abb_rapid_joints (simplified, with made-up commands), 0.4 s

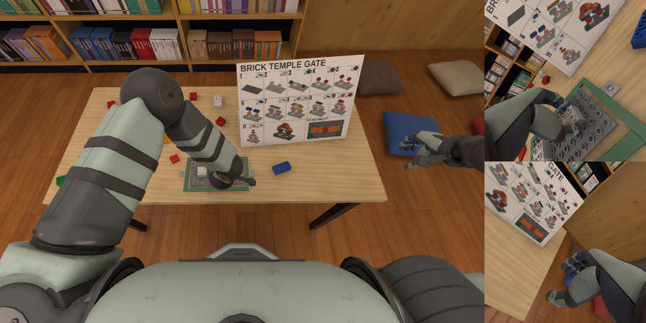R joints 141 103 57 124 79 18 -61, 387 -440 937, 0 1 -100, 98 -18 0, 44, tips 13 11 104, 18 67 105, 3 68 105, -10 68 102. L joints 103 -12 32 108 48 38 29, 442 46 745, 4 2 -100, -100 -3 -4, 26, tips 13 -20 104, 19 -58 105, 5 -58 105, -9 -36 47. Torso joints 708. Base. Head 0 62. Camera 113 -2 1424, 47 0 -88, 0 -100 0
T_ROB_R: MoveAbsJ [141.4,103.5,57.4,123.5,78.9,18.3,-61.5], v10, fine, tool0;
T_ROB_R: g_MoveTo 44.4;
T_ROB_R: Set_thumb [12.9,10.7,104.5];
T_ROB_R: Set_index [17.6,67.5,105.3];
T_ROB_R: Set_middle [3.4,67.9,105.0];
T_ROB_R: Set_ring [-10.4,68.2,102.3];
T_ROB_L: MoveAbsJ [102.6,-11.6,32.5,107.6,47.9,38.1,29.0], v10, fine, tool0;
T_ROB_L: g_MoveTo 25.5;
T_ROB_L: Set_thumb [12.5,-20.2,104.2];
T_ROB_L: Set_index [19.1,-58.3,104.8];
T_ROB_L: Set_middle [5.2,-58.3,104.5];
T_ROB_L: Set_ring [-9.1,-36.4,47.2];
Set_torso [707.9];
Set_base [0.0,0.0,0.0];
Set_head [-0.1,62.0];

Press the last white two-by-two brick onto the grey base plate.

T_ROB_R: MoveAbsJ [141.4,103.3,57.4,123.4,78.9,18.2,-61.4], v10, fine, tool0;
T_ROB_R: g_MoveTo 44.6;
T_ROB_R: Set_thumb [13.0,10.6,104.5];
T_ROB_R: Set_index [17.6,67.1,105.4];
T_ROB_R: Set_middle [3.4,68.1,105.1];
T_ROB_R: Set_ring [-10.4,68.0,102.2];
T_ROB_L: MoveAbsJ [102.5,-11.6,32.4,107.7,47.7,37.9,28.9], v10, fine, tool0;
T_ROB_L: g_MoveTo 10.7;
T_ROB_L: Set_thumb [13.6,-35.2,100.2];
T_ROB_L: Set_index [19.1,-51.4,102.8];
T_ROB_L: Set_middle [5.2,-51.4,102.7];
Set_base [0.1,0.1,0.0];
